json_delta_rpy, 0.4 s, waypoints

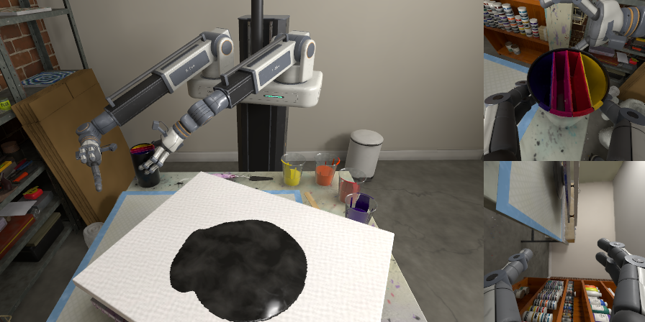R 737 -319 970, 73 67 -11, 8 8 99, 98, tips 0 -58 146, 12 57 147, -12 57 147. L 626 -210 962, 47 -67 -57, -82 -57 0, 70, tips 0 47 146, 12 -40 147, -12 -42 147. Camera 1306 340 1463, -81 -26 -53, -29 96 -2

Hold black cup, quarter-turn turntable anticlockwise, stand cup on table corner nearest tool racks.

{"right": {"position": {"x": -0.2, "y": 1.0, "z": -0.1}, "rotation": {"roll": 0.0, "pitch": 0.0, "yaw": 0.1}, "grip": 0.78, "thumb": {"thumb_x": 0.0, "thumb_y": 0.6, "thumb_z": -0.3}, "index": {"index_x": 0.0, "index_y": 0.2, "index_z": 0.0}, "middle": {"middle_x": 0.0, "middle_y": 1.3, "middle_z": -0.1}}, "left": {"position": {"x": -0.1, "y": 0.5, "z": -2.0}, "rotation": {"roll": 0.1, "pitch": 0.0, "yaw": 0.0}, "grip": 0.44, "thumb": {"thumb_x": 0.0, "thumb_y": -17.4, "thumb_z": -1.2}, "index": {"index_x": 0.0, "index_y": 13.6, "index_z": -1.5}, "middle": {"middle_x": 0.0, "middle_y": 13.5, "middle_z": -1.2}}}
